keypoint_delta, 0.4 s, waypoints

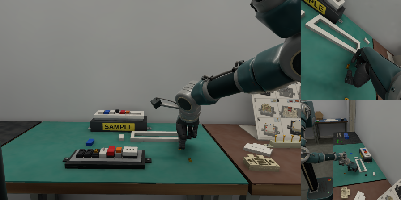R 113 298 683, -1 100 0, 10 0 99, 14, tips 17 27 107, 18 68 108, 6 43 74, -10 40 66, -21 39 60. Base. Camera 309, 0 19 98, 100 -2 0

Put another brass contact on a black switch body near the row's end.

R498516504498499495503499504t500500500i500500500m500500500r500500499l500500500 B500500500
